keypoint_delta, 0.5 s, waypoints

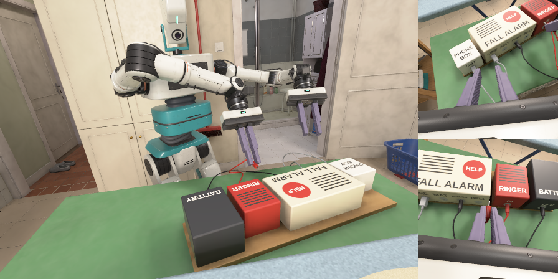R 110 293 547, 14 78 -62, -97 -1 -23, 12. L 333 257 657, -9 72 -69, -99 0 13, 32. Base. Camera 410, -3 36 93, 100 9 0

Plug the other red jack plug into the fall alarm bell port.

R521564501498499501521499504 L500500500500500500500500500
